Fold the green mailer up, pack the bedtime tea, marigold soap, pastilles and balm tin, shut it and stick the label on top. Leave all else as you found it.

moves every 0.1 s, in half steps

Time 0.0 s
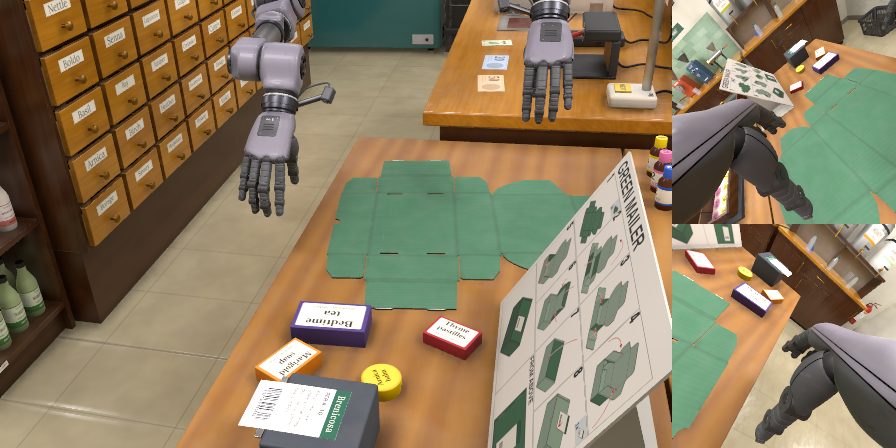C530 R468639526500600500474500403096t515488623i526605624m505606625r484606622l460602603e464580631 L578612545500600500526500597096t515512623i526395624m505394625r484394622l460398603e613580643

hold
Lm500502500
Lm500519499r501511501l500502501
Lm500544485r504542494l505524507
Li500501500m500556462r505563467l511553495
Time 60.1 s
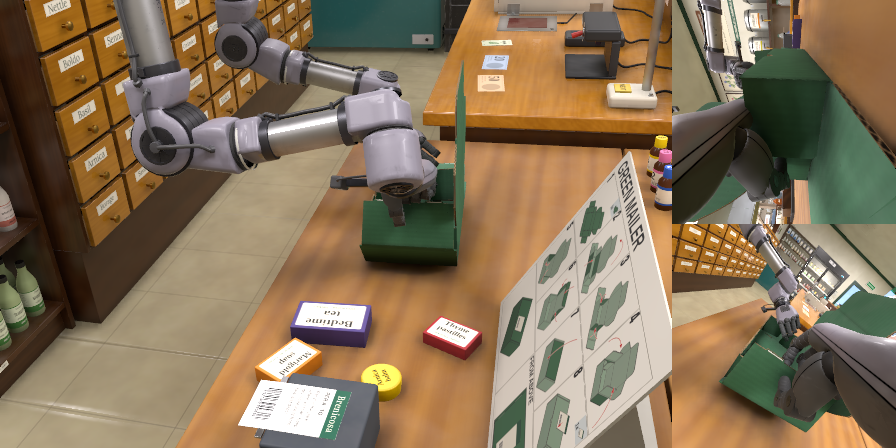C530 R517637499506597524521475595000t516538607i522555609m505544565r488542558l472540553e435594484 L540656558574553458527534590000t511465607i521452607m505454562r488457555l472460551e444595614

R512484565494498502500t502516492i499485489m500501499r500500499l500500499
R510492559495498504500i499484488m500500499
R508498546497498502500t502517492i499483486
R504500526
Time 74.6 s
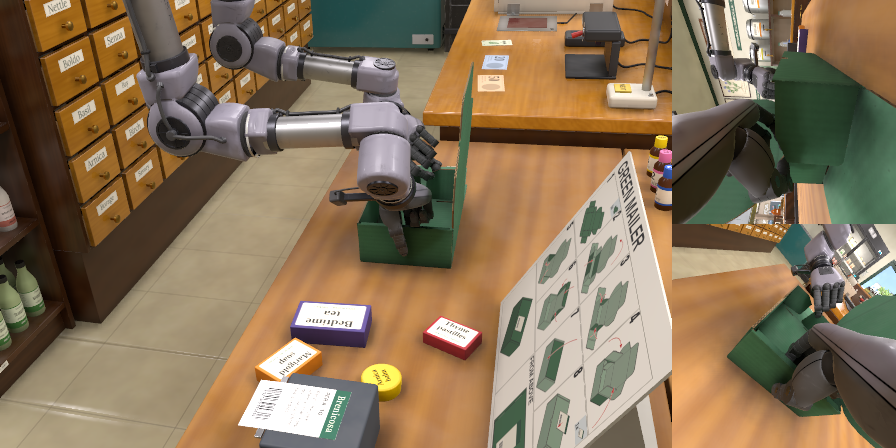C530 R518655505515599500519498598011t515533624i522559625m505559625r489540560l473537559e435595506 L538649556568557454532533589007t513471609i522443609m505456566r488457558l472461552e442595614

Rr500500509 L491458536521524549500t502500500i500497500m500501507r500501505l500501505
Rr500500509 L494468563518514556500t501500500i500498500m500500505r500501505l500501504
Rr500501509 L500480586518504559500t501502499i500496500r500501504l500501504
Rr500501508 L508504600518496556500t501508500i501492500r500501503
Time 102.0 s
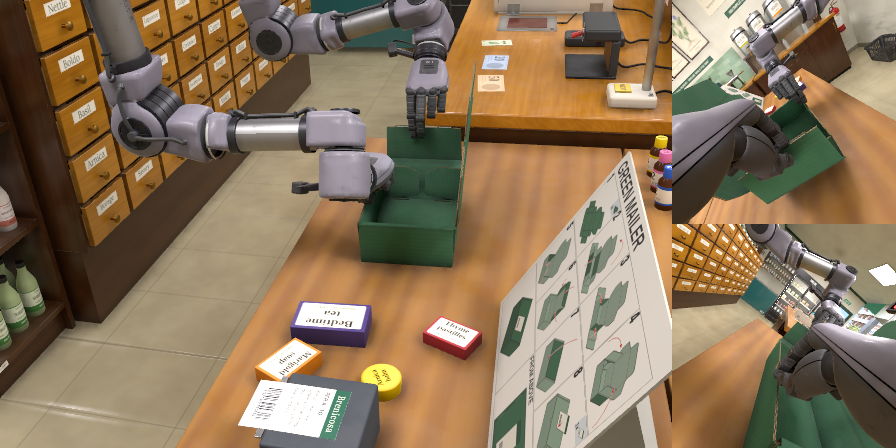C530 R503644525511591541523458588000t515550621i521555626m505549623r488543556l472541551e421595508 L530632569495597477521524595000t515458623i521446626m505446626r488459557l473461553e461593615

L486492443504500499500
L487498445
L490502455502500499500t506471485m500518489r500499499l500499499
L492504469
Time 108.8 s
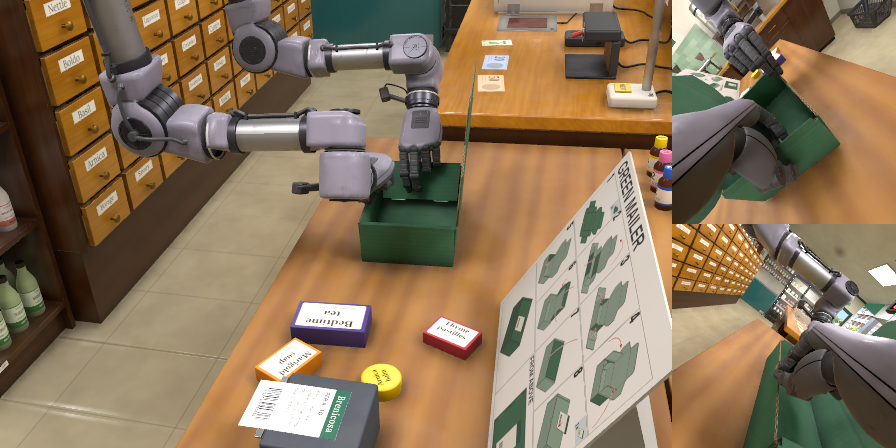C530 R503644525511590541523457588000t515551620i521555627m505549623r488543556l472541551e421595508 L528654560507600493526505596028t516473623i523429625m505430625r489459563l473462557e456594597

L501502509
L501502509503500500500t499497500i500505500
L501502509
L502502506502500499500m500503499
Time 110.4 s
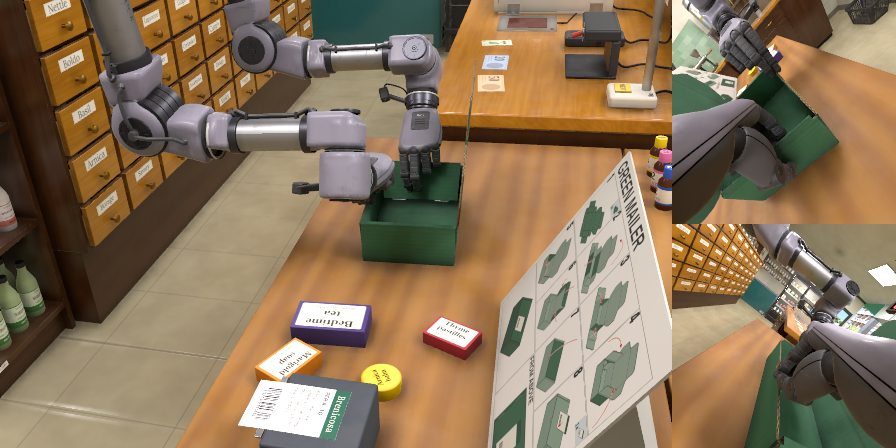C530 R503644526511590541523457588000t515548619i521555627m505549624r488542558l472539552e421595508 L528654560508600496526502597021t515470623i522434625m505435624r488457561l473461555e456593596

Rt502521487i498481492m500489493r500499501l500500501 L501508509484500504500
Rt503522487i498481491m500489493r500501499l500500499 L502508513471500508500t501481494i499510497m500508497l500500499
Rt503522489r500501498 L502506513465498510500t502479493i499512496m500510496r500501500
Rr500501498l500501498 L502506513464498511500
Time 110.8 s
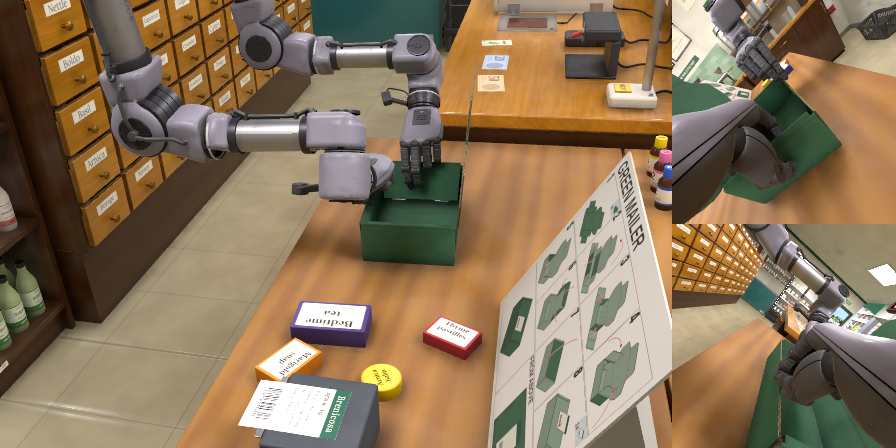C530 R503645525511591541523458588000t515550619i521553626m505548623r488543557l472539552e421595508 L528654561504597477526521594018t515469623i522435625m505436624r488457559l473461554e458594604

Rt503522489i498481491 L502508513464500511500t502478492i499512496m500511495l500500499
L502508513463498510500t502477491i499512496r500502500
Rt504522488 L501506514463498510500t502476491m500511495r500502499
Ri498479490m500489493 L499506513465498510500
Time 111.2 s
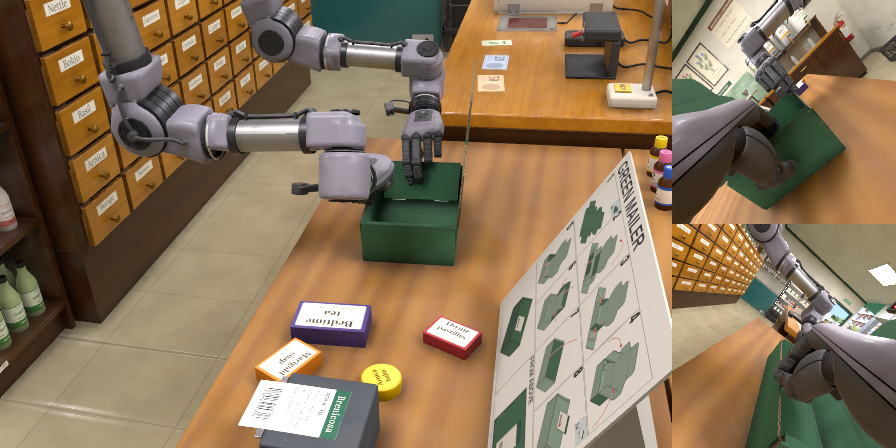C530 R503645525511591541523458588000t515551619i521554626m505549623r488543556l472540551e421595508 L529653562500588453525546585016t515467623i522435625m505436625r488457559l473461553e463593614

Rt504522488 L500506510477498509500t502475490i499514495m500513494r500501499
Rt504523488i498478490m500488493 L499504506
Lt502475490i499516495m500515493r500500498l500499499
Rt502515492i499483493m500492495r500501498l500501498 L500504503500500503500t503474489m500515492
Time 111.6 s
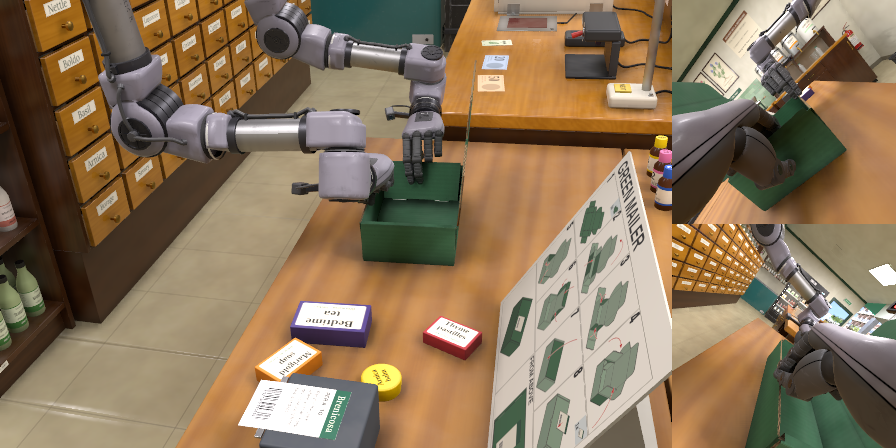C530 R503645525511591541523458588000t515551620i521555627m505549624r488543556l472541551e421595508 L529653562498585448523551583015t515466623i522435625m505436625r488457559l472461553e466592617

Rt501507496i499487495m500495497 L497504500513500501500
Rt500498500i499492498m500499500r500501498 L498506497525500497500t503472488i499517494m500516492
Rt499492501i500496499m500502501 L496506495531500495500t503470487i499519493m500518491r500501499l500500499
Rm500502501r500499502l500499502 L495508494534500495500t503470486i499519493m500518491
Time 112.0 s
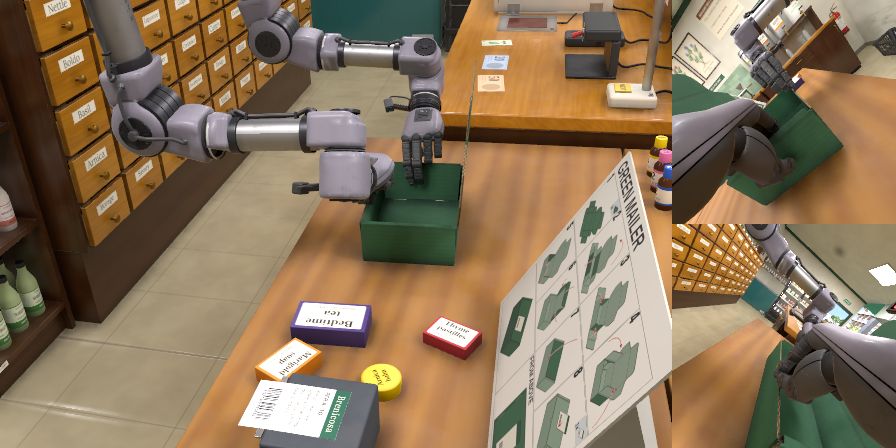C530 R503644526511591541523457588000t515548619i521555627m505550624r488544554l472541549e421595508 L529653562502594465525533591009t515464623i522439624m505440624r488457556l472460552e462593613

Rt499498500i499493498m500499500r500498504l501498504 L496510491534500495500t503469485i499518493m500518491
Rt500511494i499488495m500494497r500498504 L495510489534500495500t504468484i499517493
Rt502521487i499482492m500489493 L493512487534500495500t504467483i499515494m500515492r500500501
Rt502519488i499484493m500491494r500501498l500501499 L495512486532500497500t504467482i499515494
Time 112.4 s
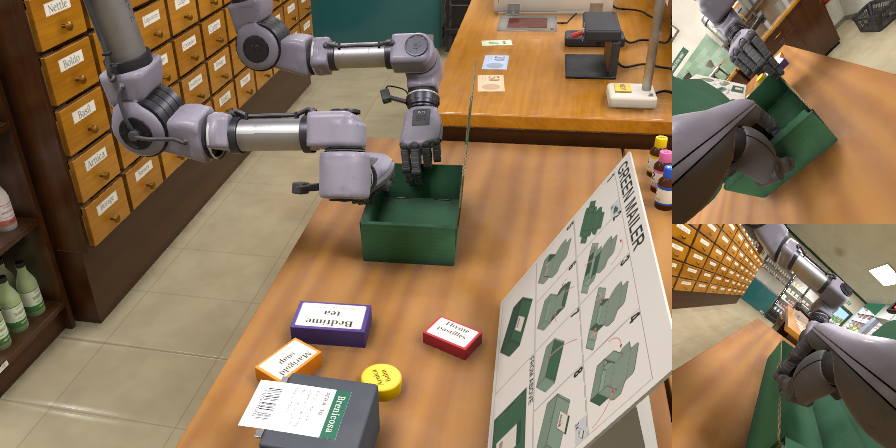C530 R503645526511591541523458588000t515548619i521553626m505548623r488542558l472539553e421595508 L529654562508599489526508596003t514462623i521444623m505445622r488457555l472460552e457594602

Rt501511493i499490496m500495497l500501498 L496510491520500500500t505466482
Rt499502497i500495498m500500501 L497510492l500499499
Rt498493501i500499500m500504502r500501498l500501498 L496510495501500502500
Rt499504498i499493498m500498499r500501499l500500499
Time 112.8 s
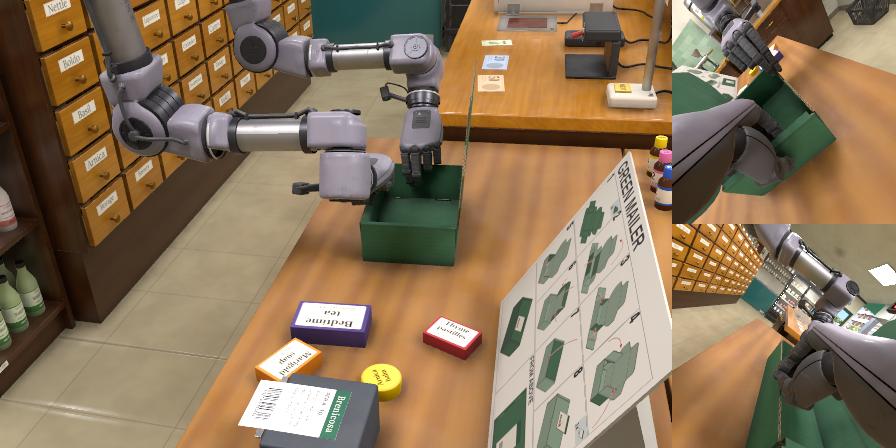C530 R503645526511591541523458588000t515547617i521554627m505549623r488543555l472541550e421595508 L529654562508600496526502597003t514463623i521445623m505445622r488457556l472459551e456594597

Rt502517493i499485494m500492496r500500501l500500501
Rt503523490i498481492m500490494
Ri499482491l500500501 Lt505469485i499512496m500511495r500500499
Rt503522489i498481491m500490493 L497514500498498501500t504473488i499509497m500508496
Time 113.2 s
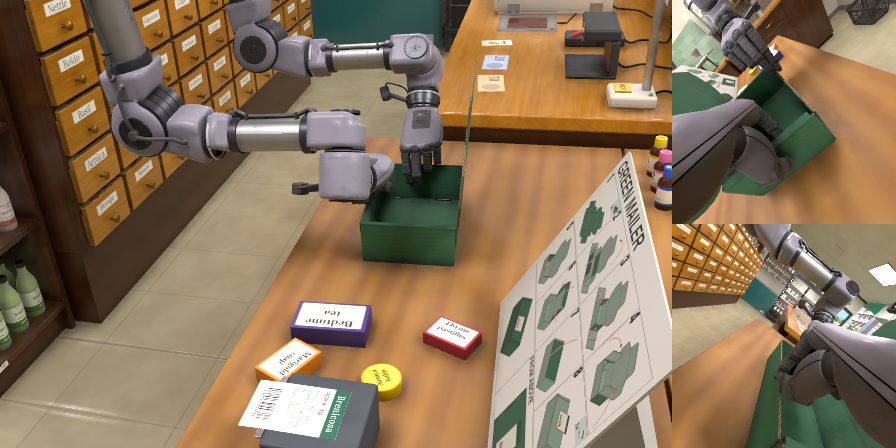C530 R503645526511591541523458588000t515550618i521554627m505548623r488543556l472540551e421595508 L529654562508600496526502597003t514463623i521445623m505445622r488457556l472459551e456594597

Rt503522489 L498518501t503476490i500507497m500507497
Rm500489493r500500499 L497524502t503478491i499508497m500506498
Ri498479490 L497530502t502484494i500506498m500505499
L497536502t501494499i500502500m500502500
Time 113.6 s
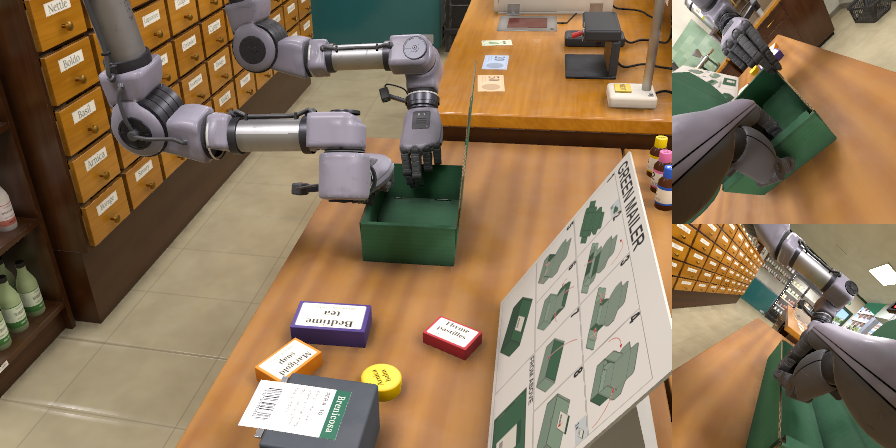C530 R503645525511591541523458588000t515551619i521555627m505549623r488543556l472540551e421595508 L529654562509599495525503597004t515463623i521444624m505445622r488457555l472459551e456593597

Rt504521489 L497540502t499500500i500500501m500500499
Rt504522489i498477490m500488493 L496542505t499499499i500499500
Ri498477490 L496538508t500497499i500498500m500498500r500500502
Li500499500m500499501r500500502
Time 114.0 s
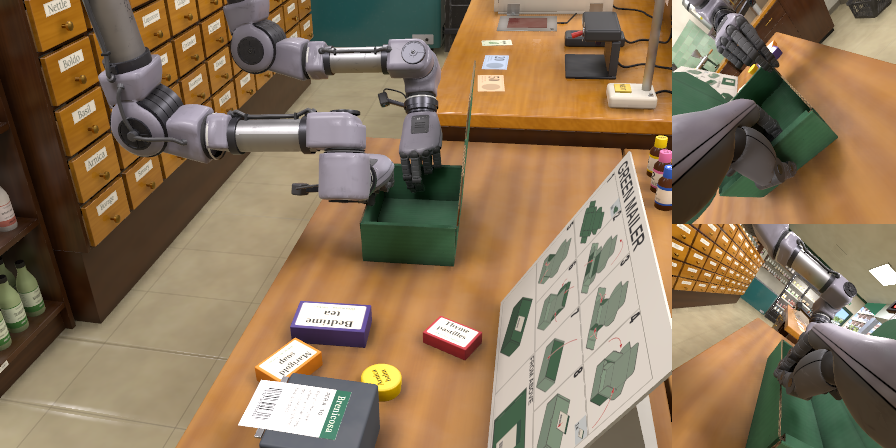C530 R503645525511591541523458588000t516552620i521556627m505550624r488543555l472540551e421595508 L529656561511599495526502597010t514469624i521444624m505445622r488458552l472459551e455594596

Lm500500501
Rm500487492 L497532512t500493498m500501500r500500503
Lt500492498r500500504
Lt500491498
Lt500490497r500499505
Rt504520488 Lt500492497i500498500m500498500r500499506
R500500503t502512493i499482492m500493495r500499503l500499501 Lt501497497i501494500m500493501r500499510l500501502
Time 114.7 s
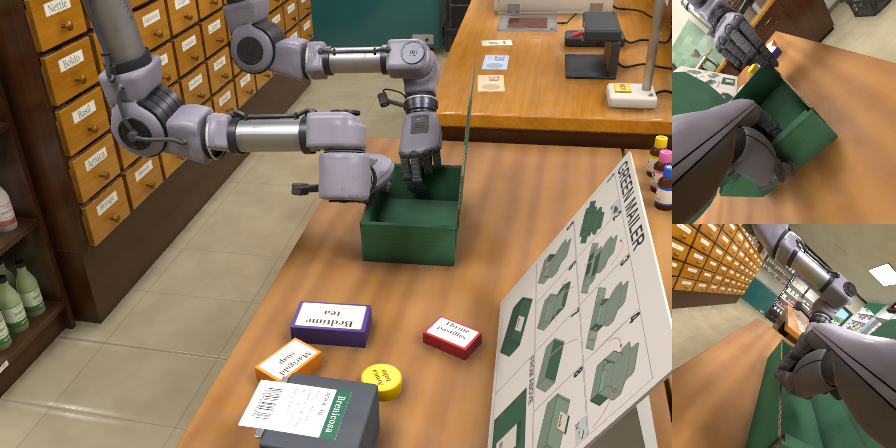C530 R503645525511591541523458588000t515553620i521556627m505550624r488543555l472540551e421595508 L529656561512599495526501597010t514469624i521443624m505445622r488458552l472459551e455594596

R500494503502500499500t500495501i500497498m500503499r500497506l500499504 Lt501502499i501489501m500488502r500500511l500501504
R500490503503498500500t500482504i500504498m500510501r500498506l501497506 Lt501508500i501486501m500485503r500500515l500501504
R500486500503498500500t499487505i500498499m500504502r500499506l501498506 Lt500513501i501487501m500486502r500500515l500501505
R500482497504500499500t499484505i500501499m500506502r500500506l500499504 Lt500512501i501491500m500490501r500499520l500501504
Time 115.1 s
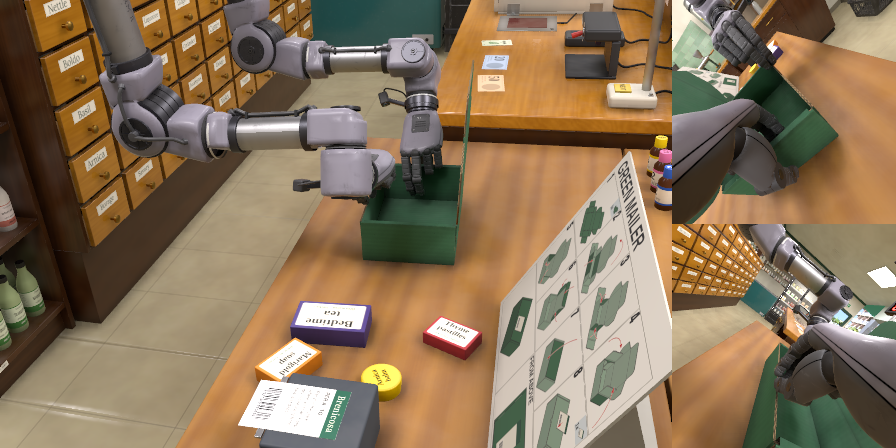C530 R503643525510590542522456587000t516542622i521558626m505557625r489541562l473538557e421595508 L530656561512599495525502597031t515475623i523429625m505429625r488458556l473461555e455594597

R498480494506500498500t499491503l500500503 Lr500498520l500501504
R497478490508498497500t500492501i501506500m500506500 Lt500503501i500498500r500498520l500501503
R496474484509498499500t500499500i500501500m500501500 Lr500497520
R492474471508500497500t500498499i500503500m500503500 L492530503502500513500r500497519
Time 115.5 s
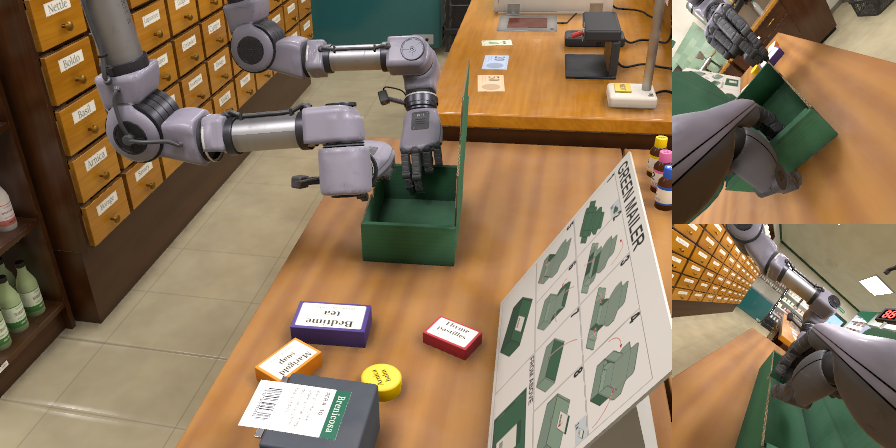C530 R503637524511587547521451585013t515533625i522561626m505561625r489540566l473538560e420595503 L530655562513599493525503597044t515483624i523424625m505424625r488459561l473462559e455594598

R487478455502500496500t500500499i500500499m500500499 L492516503501500514500r500496520
R481484430492500496500t500496500i500504500m500504500 L493502500498500514500r500496518
R480492411484500494500t500498500i500501500m500501500 L495486496497502512500t500501500i500499500m500499500r500495515
R478498408478500494500t500496500i500504500m500504500 L496466495495502511500r500498511
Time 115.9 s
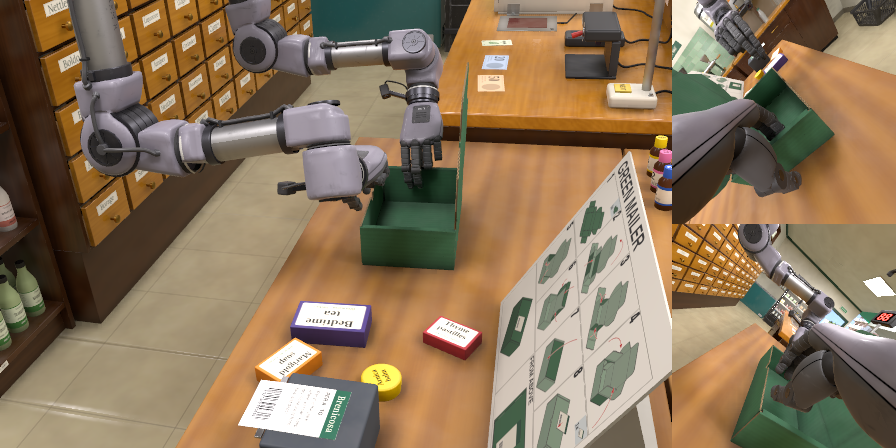C530 R499634506515590541519457588017t515531624i522563625m505563625r489540566l473538560e415595490 L529651562508599490525507596045t515483624i523423625m505423625r489456580l473462560e456594600

R480502418479502495500t500498500i500502500m500501500 L501446502491502509500t500502500i500498500m500498500r500501506
R487504441485502496500t500495500i500505500m500505500 L504436505489502505500t500502500i500498500m500498500r500504489
R488506457488500497500t500498500i500502500m500502500 L502438503491500504500r500504485
R490508465490500497500t500495500i500504500m500505500 L500454500492500503500t500502500m500499500
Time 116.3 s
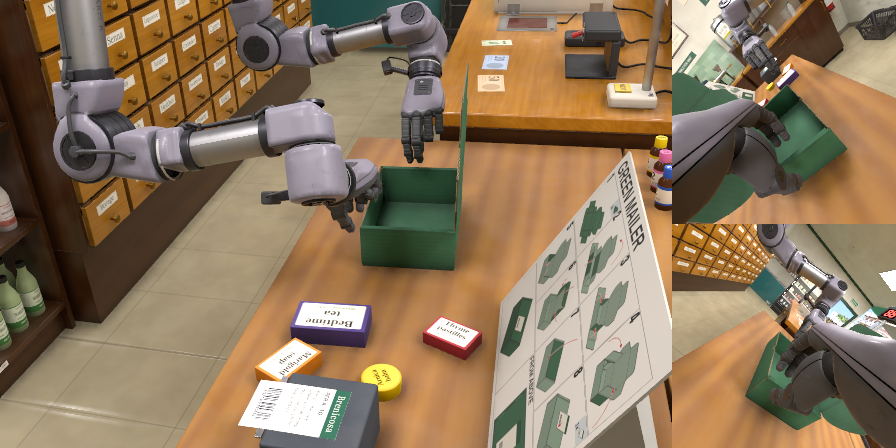C530 R497635494519594530518467592025t515527624i522567625m505567625r489540566l473538560e410593479 L529638562505598483525515596048t515485624i523422625m505421625r489460570l473462560e457594603

R491508470492500499500t500499500i500501500m500501500 L500472500t500501500i500499500r500501494
R491508470492500499500t500496500i500504500m500504500 L500488500r500500497
R491508470493500497500t500498500i500502500m500501500 L500498500498500501500
R492508469493500497500t500495500i500505500m500505500
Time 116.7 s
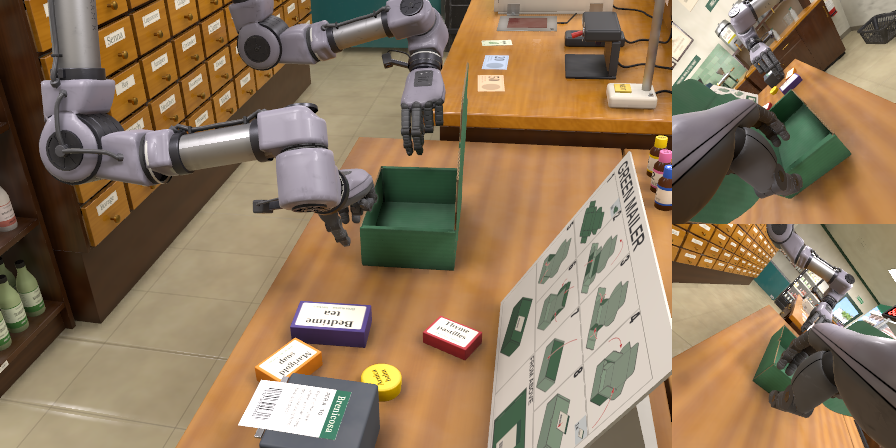C530 R495636487520595525518471594031t515524624i523570625m505570625r489540566l473538560e408591474 L529635562504598482525517595050t515486624i523421625m505421625r489460566l473462560e458594604

R491508467492500499500t500498500i500501500m500501500
R489508468492500499500t500496500i500504500m500504500
R491508470492500499500t500499500i500501500m500501500
R492508471492500499500t500495500i500505500m500505500
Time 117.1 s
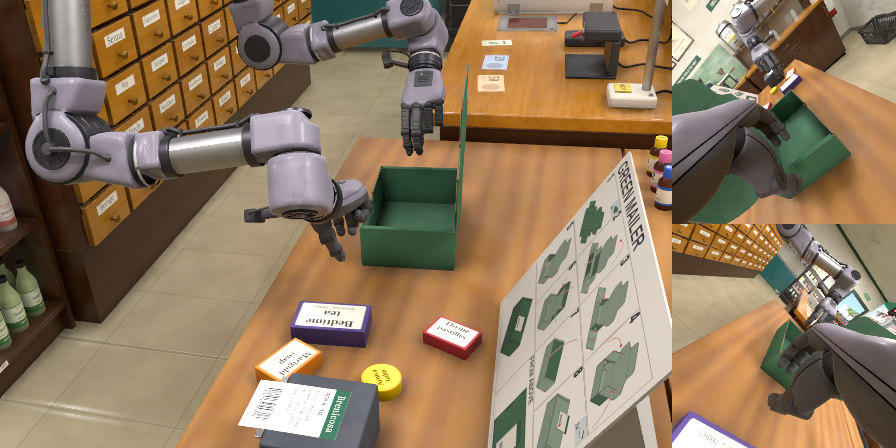C530 R493637480521596520517476596038t515521624i523573625m505573625r489540566l473538560e405589469 L529635562504598482525517595050t515486624i523421625m505421625r489460566l473462560e458594604

R491508470492500499500t500498500i500501500m500501500
R491508470493500497500t500495500i500504500m500504500
R491508470492500496500t500499500i500501500m500501500
R491508470490500497500t500496500i500504500m500505500
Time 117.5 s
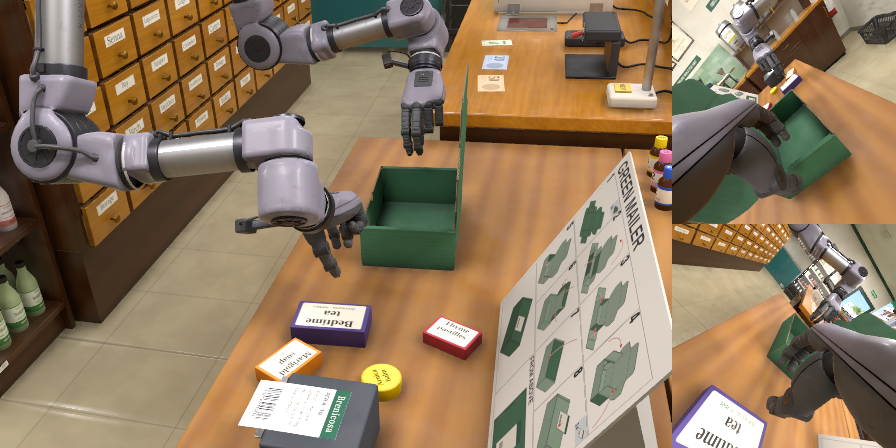C530 R491639473523596513517482597045t515517624i523577625m505577625r489540566l473538560e403587465 L529635562504598482525517595050t515486624i523421625m505421625r489460566l473462560e458594604

R491506470492500499500t500499500i500501500m500501500
R492506469492500499500t500496500i500504500m500504500
R492508469492500499500t500499500i500501500m500501500
R492508471493502497500t501496500i500505500m500504500
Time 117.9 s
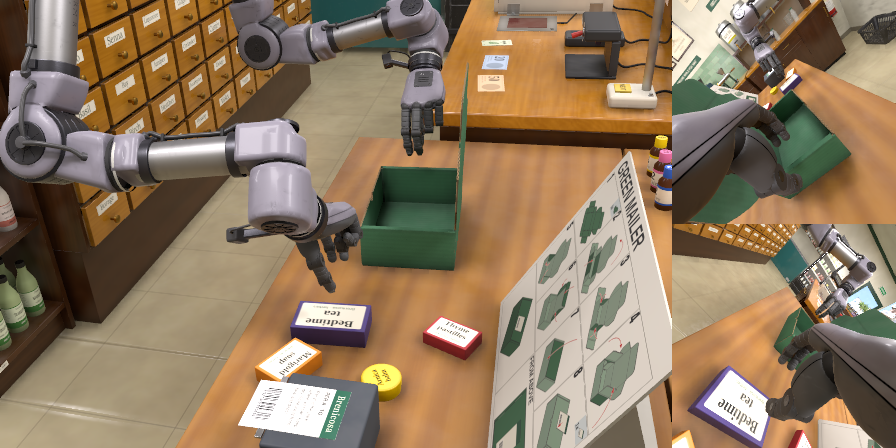C530 R489641466524597508517488598051t514514624i523580625m505580625r489540566l473538560e401585461 L529635562504598482525517595050t515486624i523421625m505421625r489460566l473462560e458594604

R491506474493502497500t501499500i500501500m500501500
R493504480494500499500t500496500i500504500m500504500
R496504488t500493500i501506500m500506500
Rt500490500i501509500m500510500
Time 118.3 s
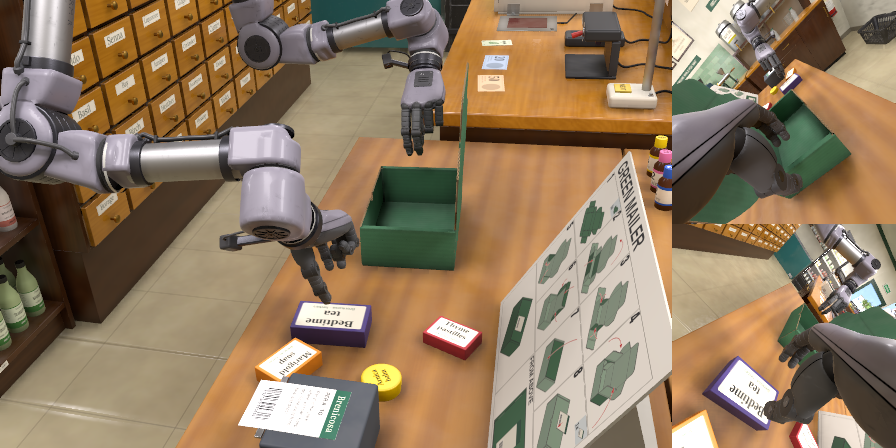C530 R488642462525597505517491598062t515508624i524585625m505585625r489540566l473538560e399583459 L529635562504598482525517595050t515486624i523421625m505421625r489460566l473462560e458594604

Rt500489500i501511500m500511500
R500500500t500491500i501509500m500509500
Rt500494500
hold
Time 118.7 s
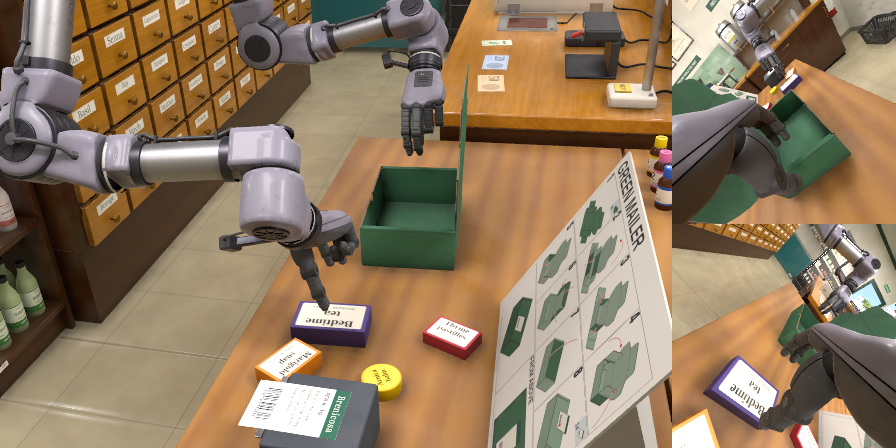C530 R488642462525597505517491598083t515498624i525596625m505596625r489540566l473538560e399583459 L529635562504598482525517595050t515486624i523421625m505421625r489460566l473462560e458594604

R500504500
R500528500
R498554501t500502500i500499500m500499500
R498564501t500505500i500497500m500498500r500500499l500500499
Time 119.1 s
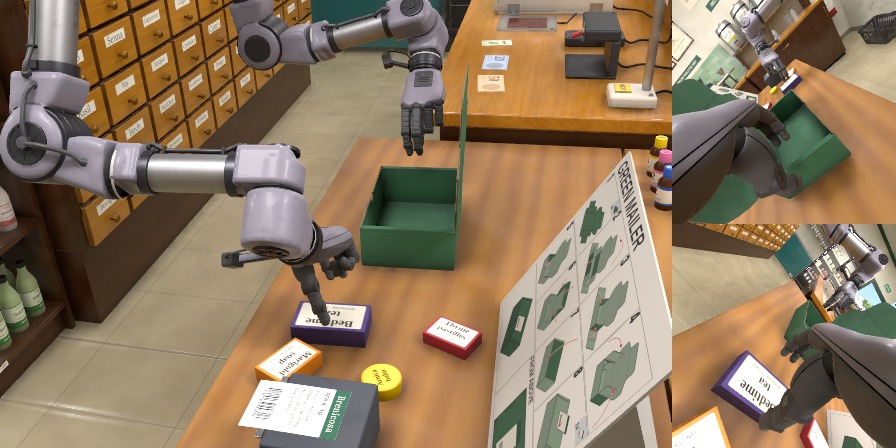C530 R488648462525597505517491598083t515498624i525596625m505596625r489540566l473538560e401585461 L529635562504598482525517595050t515486624i523421625m505421625r489460566l473462560e458594604

R498560501497500500500t500501500i500498500m500499500
R500548500t500502500m500499500
R500534500t500499500m500499500
R499518498500500500500r500500501l500500501
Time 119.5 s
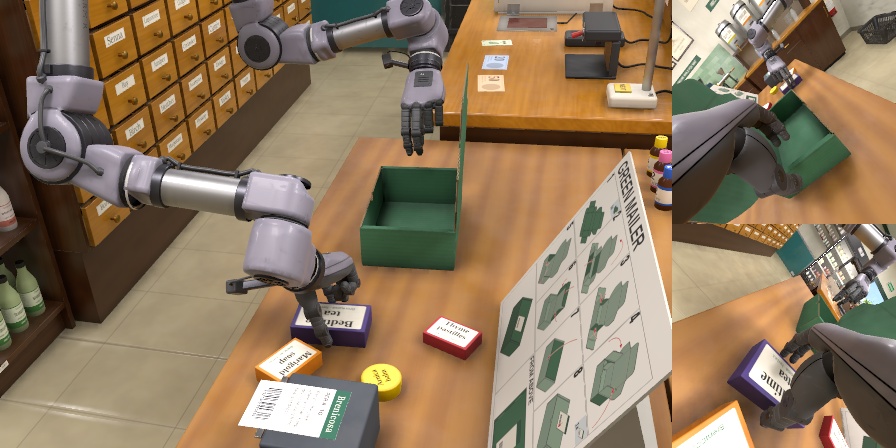C530 R488659462525597504517491598079t515500624i525594625m505594625r489540565l473538559e405588466 L529635562504598482525517595050t515486624i523421625m505421625r489460566l473462560e458594604

Ri500499500
R500500500
Rt500502500i500498500m500498500
Rt500505500i500495500m500495500
Rt500508500i499492500m500492500
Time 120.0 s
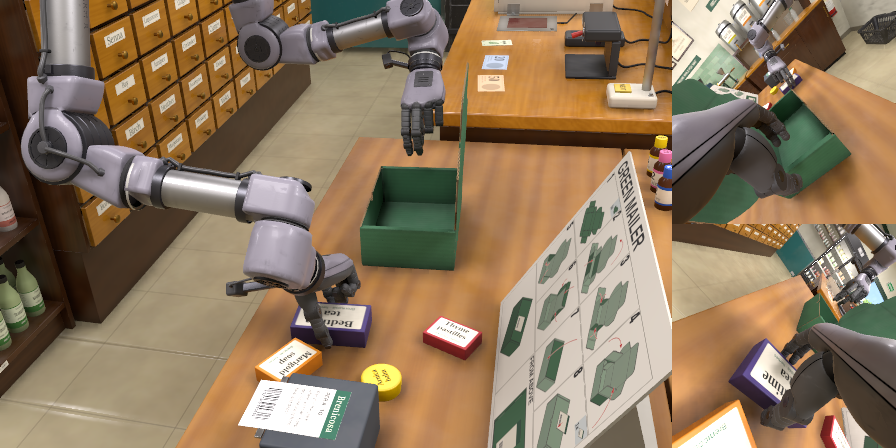C530 R488659462525597504517491598072t515503624i524590625m505591625r489540566l473538560e406588466 L529635562504598482525517595050t515486624i523421625m505421625r489460566l473462560e458594604

Rt500510500i499490500m500490500
Rt500511500i499489500m500489500
Rt500501500i500498500m500489500
Rt500503500m500500499r500500499l500500499
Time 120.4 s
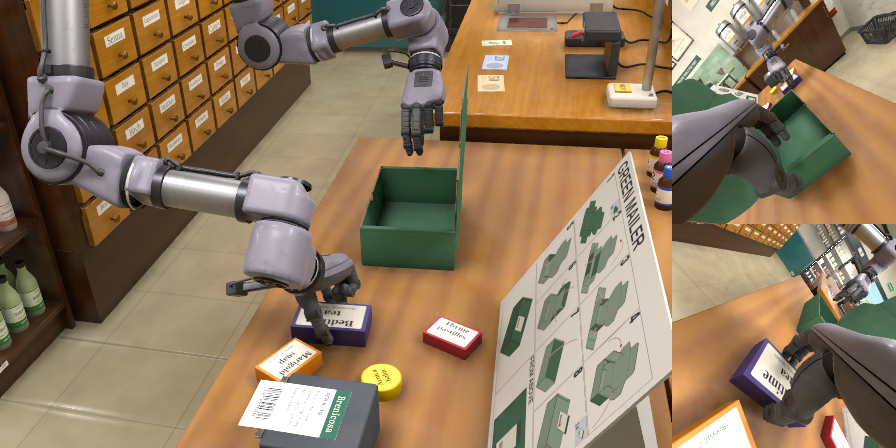C530 R488659462525597504517491598061t515507624i524583625m505583626r489540566l473538560e406588466 L529635562504598482525517595050t515486624i523421625m505421625r489460566l473462560e458594604

Rt501509500i500498500m500500499r500500498l500500498
Rt501515500i500495500m500499499r500500497l500500497
Rt501513500m500496500r500500497
Ri499493499m500494499r500500497l500500498
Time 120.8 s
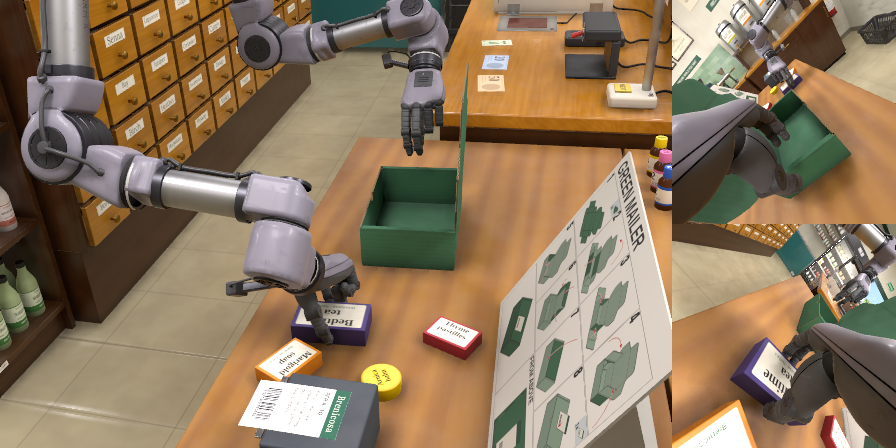C530 R488659462525597504517491598060t515509625i524584625m505585625r489541563l473538557e406588466 L529635562504598482525517595050t515486624i523421625m505421625r489460566l473462560e458594604

Rm500493499r500500497l500500498
Rr500500497l500500498
Rr500500497l500500498
R500498500
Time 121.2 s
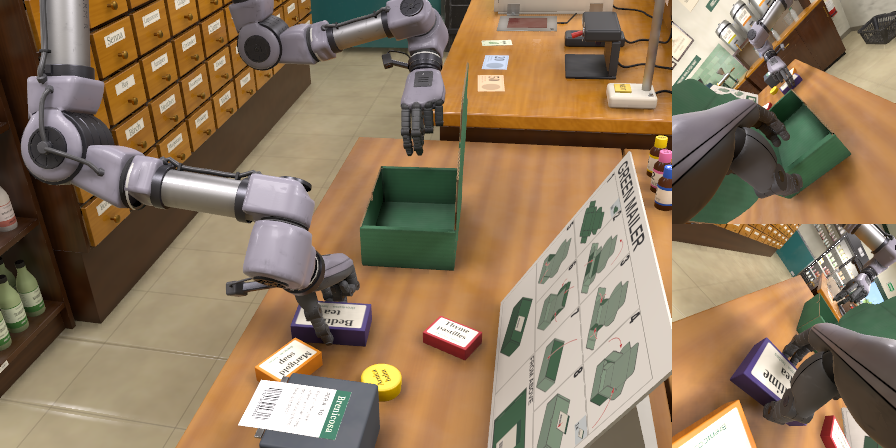C530 R488659462525597504517491598060t515508625i524583625m505584625r489541559l473538555e405588466 L529635562504598482525517595050t515486624i523421625m505421625r489460566l473462560e458594604

R500484500m500495499r500501497l500501498
R500466500
R500442500
R502424499i500494500m500495500r500501499l500501498
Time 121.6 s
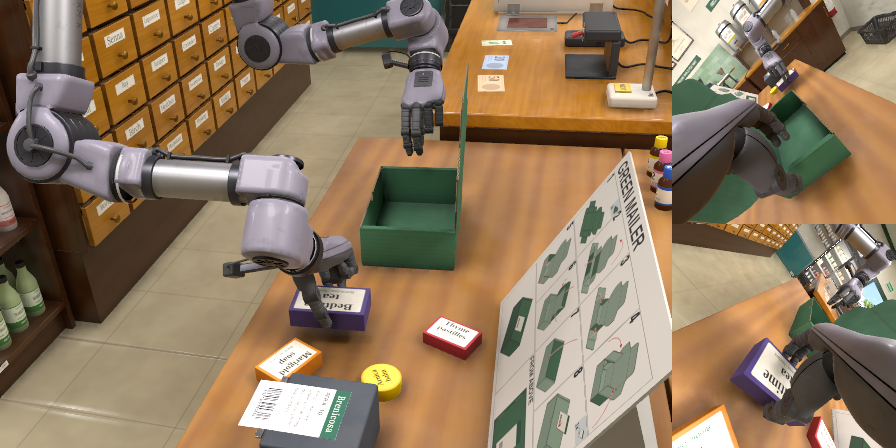C530 R488650462525597504517492598060t515508625i524583625m505584625r488542557l473539553e402586464 L529635562504598482525517595050t515486624i523421625m505421625r489460566l473462560e458594604

R503414500
R510416503500502500500
R533430511502508499500
R557444518502512499500
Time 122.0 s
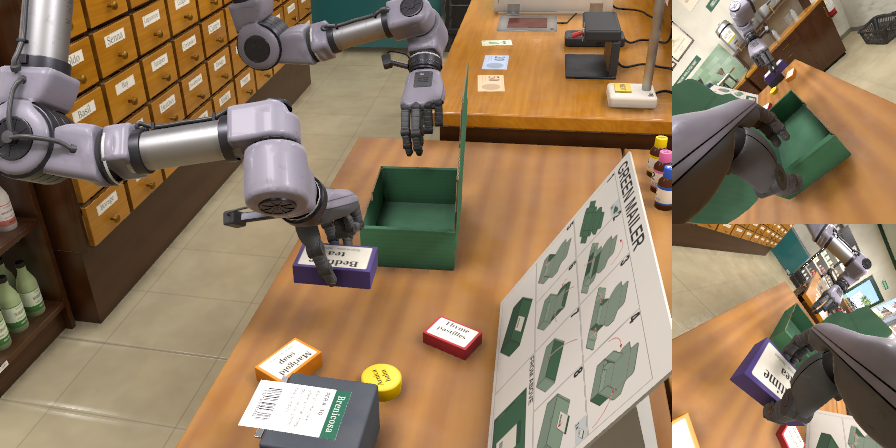C530 R492633463526597503521492597060t515508625i524583625m505584625r488542556l472539551e400582457 L529635562504598482525517595050t515486624i523421625m505421625r489460566l473462560e458594604

R558462520500512500500
R545476514500510500500
R525488507
hold
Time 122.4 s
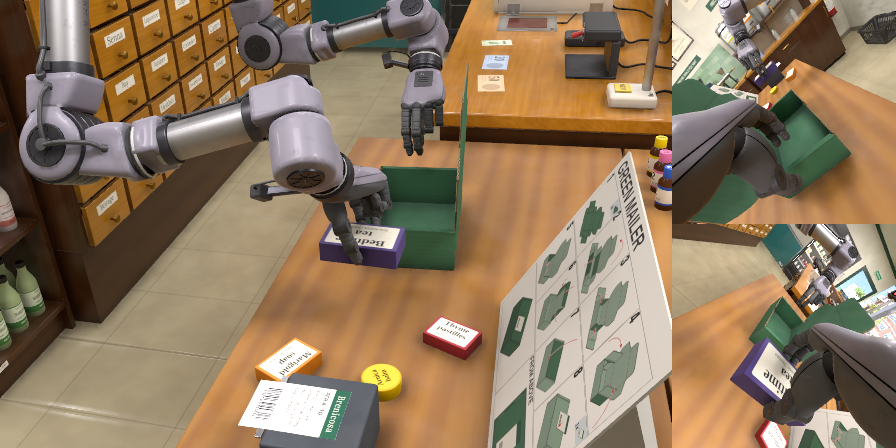C530 R501628466526597501527491596060t515508625i524583625m505584625r488542556l472539551e407586462 L529635562504598482525517595050t515486624i523421625m505421625r489460566l473462560e458594604

R500500500
hold
B499500501
B495502510
B486504526
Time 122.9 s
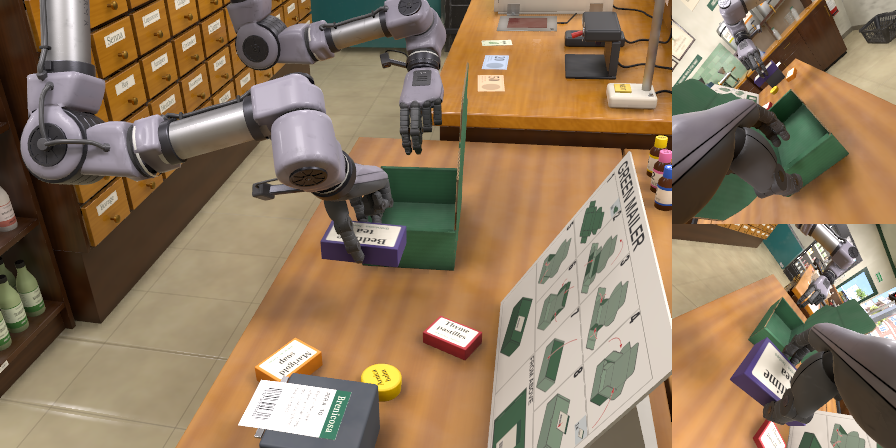C530 R502628468526597502525492597060t515508625i524583625m505584625r488542556l472539551e408586462 L528635565505598482524517596050t515486624i523421625m505421625r489460566l473462560e456594605

B477507543
B469508556
B466509562
B466509561
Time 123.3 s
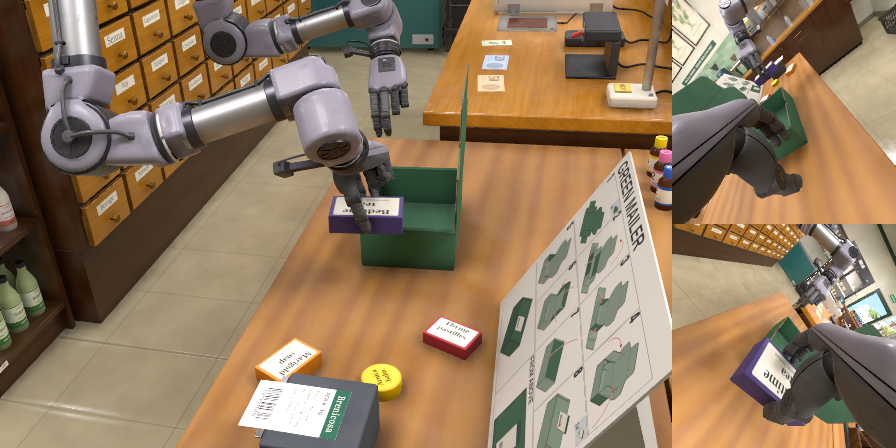C530 R503628490525597506508492599060t515508625i524583625m505584625r488542556l472539551e412586468 L512635590507598483507517598050t515486624i523421625m505421625r489460566l473462560e437594617

B470508554
B476506544
B486504526
hold
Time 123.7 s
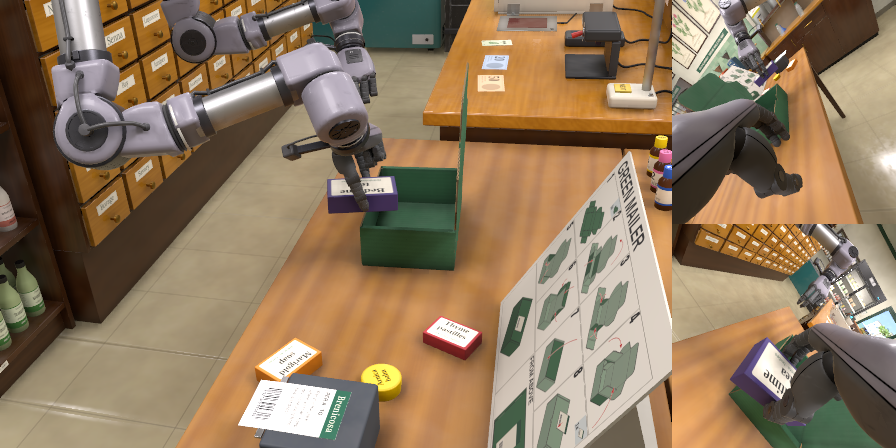C530 R501628505524597509497492600060t515508625i524583625m505584625r488542556l472539551e414586473 L500635605510598484496517598050t515486624i523421625m505421625r489460566l473462560e419594624

hold
hold
hold
hold
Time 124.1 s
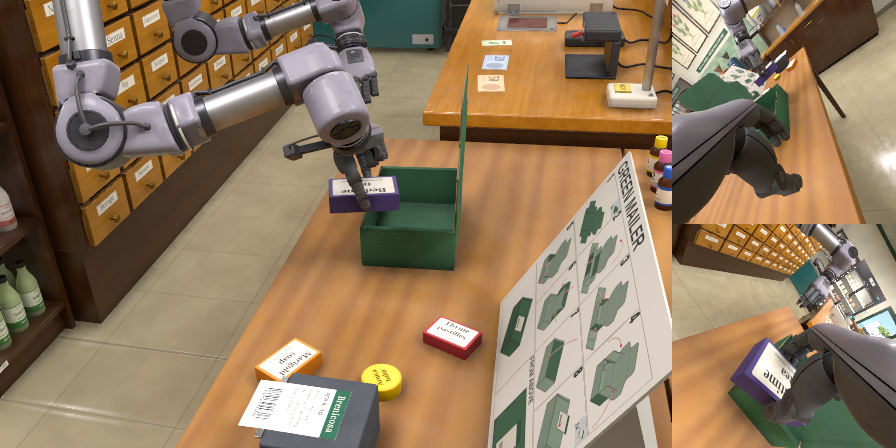C530 R502628504524597509497491600060t515508625i524583625m505584625r488542556l472539551e414586473 L501635605509598484496517599050t515486624i523421625m505421625r489460566l473462560e420594624

hold
R528508519500508500500
R559520541500516500500
R583528561500520500500
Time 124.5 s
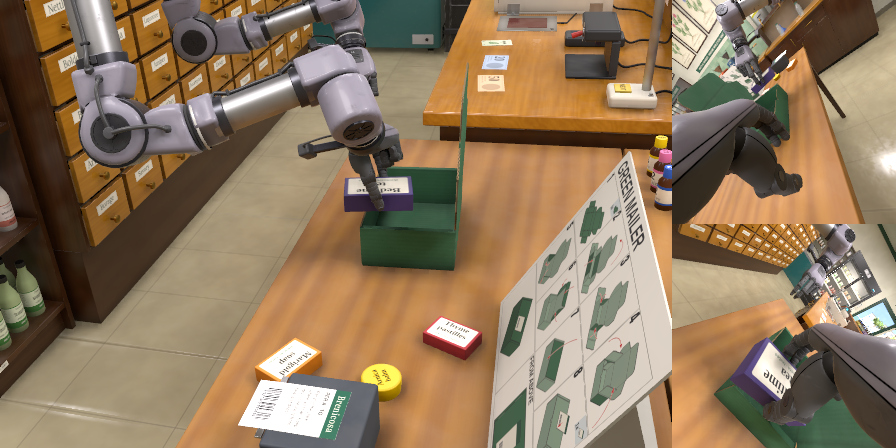C530 R510631510525597507505491600060t515508625i524583625m505584625r488542556l472539551e419589481 L501635605510598484496517599050t515486624i523421625m505421625r489460566l473462560e420594624

R588534560500522500500
R573548551500518500500
R550562535499512498500
R526576519499508498500
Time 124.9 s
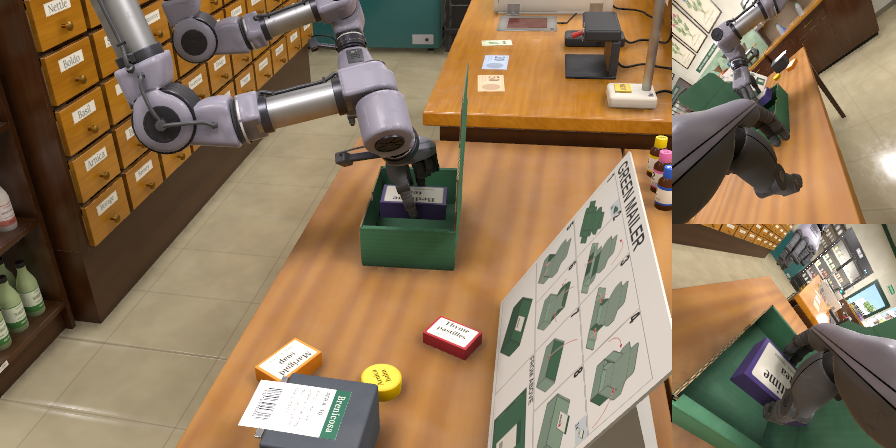C530 R524643520525597505516491598060t515508625i524583625m505584625r488542556l472539551e431592499 L501635605510598484496517599050t515486624i523421625m505421625r489460566l473462560e420594624

R507580507
R500570500
R499554498
R500534500
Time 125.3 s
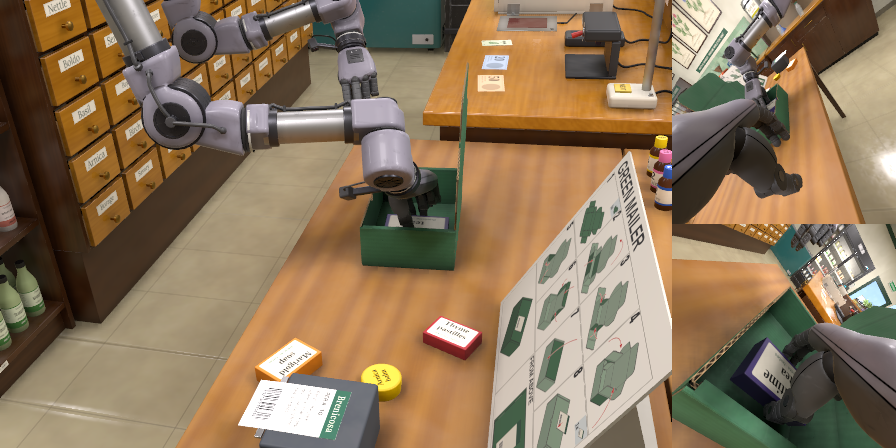C530 R524657520525597504517491598060t515508625i524583625m505584625r488542556l472539551e434591502 L501635605510598484496517599050t515486624i523421625m505421625r489460566l473462560e420594624

R500516500t500509499i500495500m500496499l500501500
R500506500t500503500i500498500m500499500
Rt500499500i500501500m500501500l500499500
Rl500499500
Ri500501500m500501500
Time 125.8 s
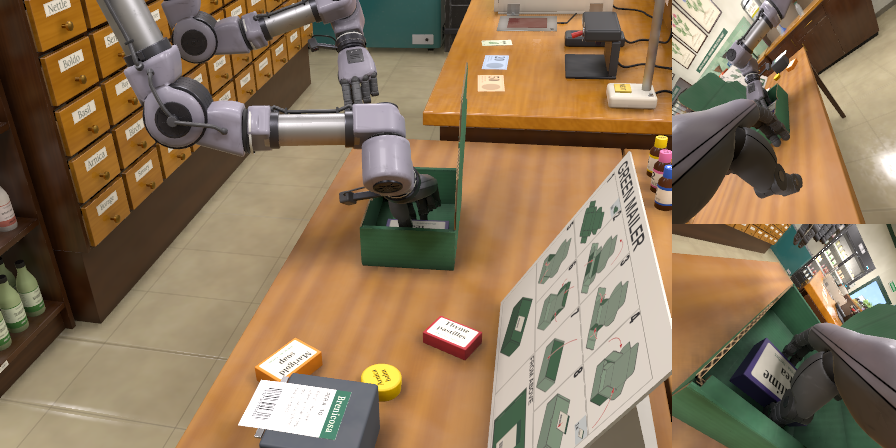C530 R525658520526597504517491598063t515506625i524585625m505585625r488542556l472539551e435591503 L501635605509598484496517599050t515486624i523421625m505421625r489460566l473462560e420594624

Rt500499500i500501500m500501500
Rt500497500i500503500m500503500
Rt500494500i501507500m500506500r500499503l500499502
Rt500496500i501506500r500499505l500499505
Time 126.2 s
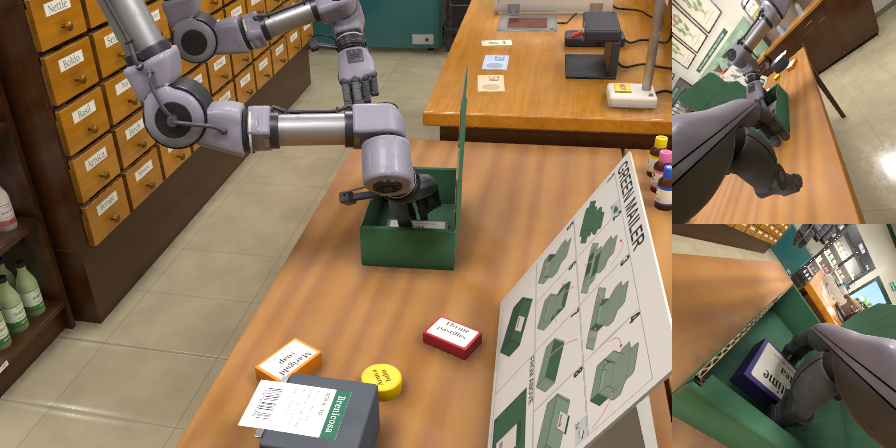C530 R525658520526597504517491598069t515504625i524588625m505588625r488542557l473539552e435591503 L501635605509598484496517599050t515486624i523421625m505421625r489460566l473462560e420594624

Rt500498500i500503500r500498506l500499505
Rt500501500r500499505l500499505
Rr500499504l500500504
R500496500r500500503
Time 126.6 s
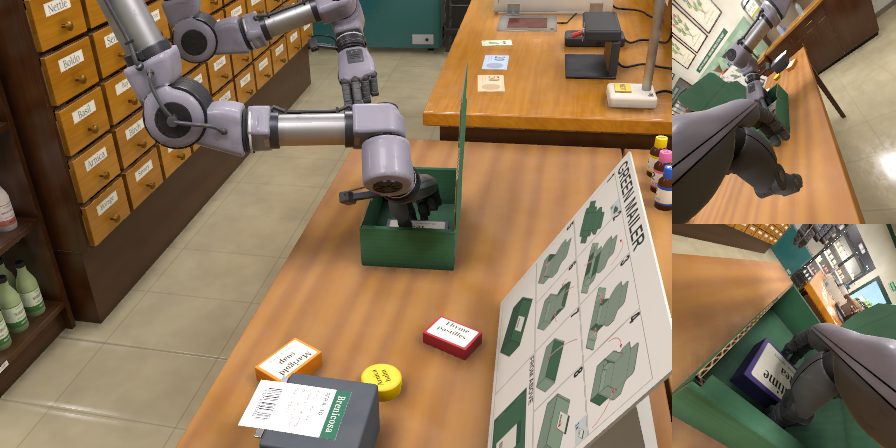C530 R525658520526597504517491598074t515502625i525591625m505591625r489540564l473538559e435591503 L501635605509598484496517599050t515486624i523421625m505421625r489460566l473462560e420594624

R500480500r500500502
R500462500t500499500i500501500
R500440497
R497424492500504500500m500501500
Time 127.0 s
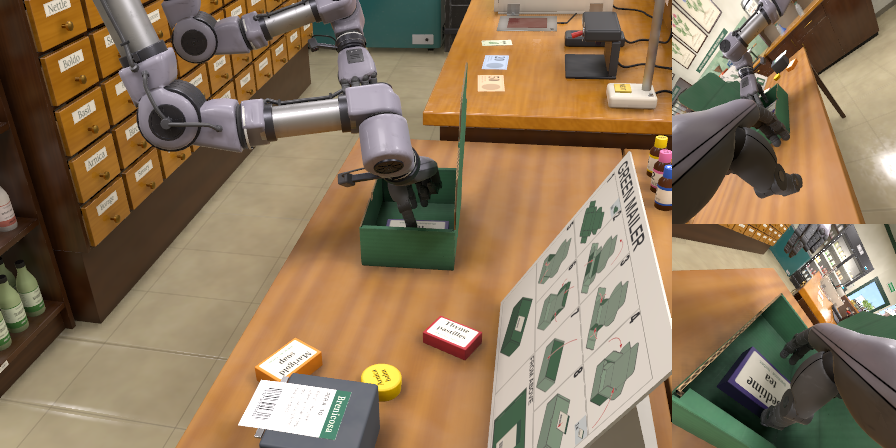C530 R524648520526597504517491598075t515502625i525592625m505591625r489540566l473538559e433592502 L501635605509598484496517599050t515486624i523421625m505421625r489460566l473462560e420594624

R486430478498516501500
R473448463498530501500
R460476445500544500500
R450494427502556499500i500499500
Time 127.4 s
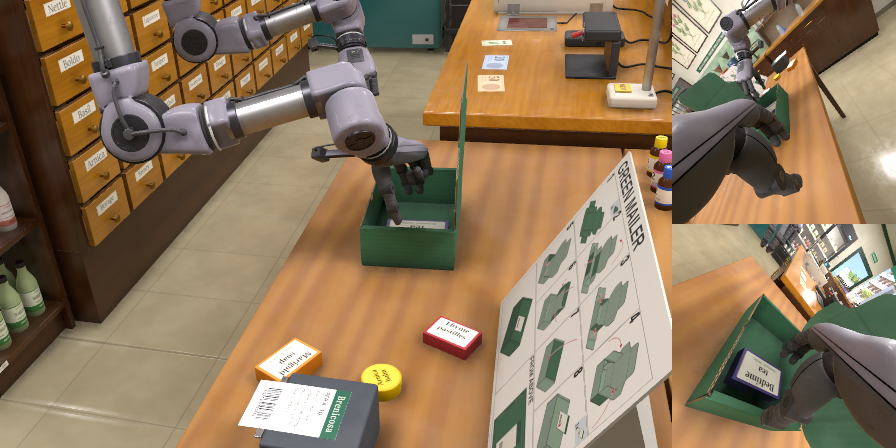C530 R518639510526597497543492590075t515501625i525592625m505592625r489540566l473538559e420593495 L501635605509598484496517598050t515486624i523421625m505421625r489460566l473462560e420594624

R448504421500560500500t500501500
R446506418500564500500m500499500
R448506421500564500500t500502500i500498500m500498500
R447506420500562500500t501507501i500496501m500496500r500500498l500500498
